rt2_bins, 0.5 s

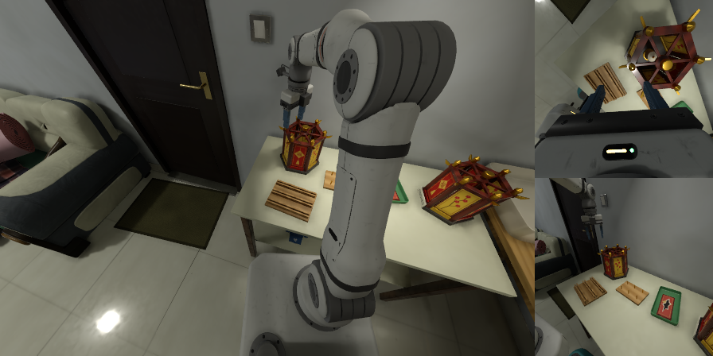R 593 84 310, 1 0 -100, 72 -70 0, 70. Base. Camera -1 154 706, 62 3 -79, 5 -100 0

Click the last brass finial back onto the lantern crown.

1 128 128 128 128 128 128 94 128 128 128
